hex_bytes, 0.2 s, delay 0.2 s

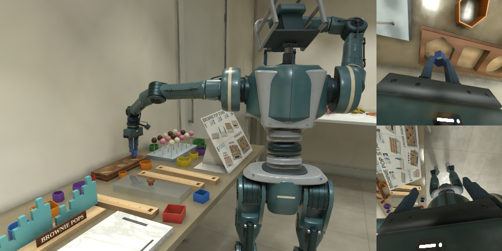R 426 25 1366, 0 100 0, 98 0 -19, 110. L -305 453 1485, -4 100 -2, -49 -3 -87, 26. Base. Camera 527, 0 21 98, 100 2 0

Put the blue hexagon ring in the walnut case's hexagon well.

8008008008008008000007FD7F882D800800800CDA800800800
